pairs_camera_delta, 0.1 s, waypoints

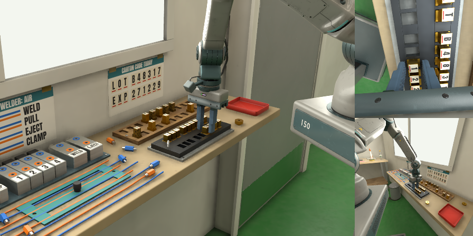R 85 26 1359, -4 93 37, -80 -25 54, 29. Base. Camera 1329, 3 -93 -37

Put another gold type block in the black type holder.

position x=+1 y=-12 z=-5 rotation rx=+0.4 ry=-0.1 rz=-0.4
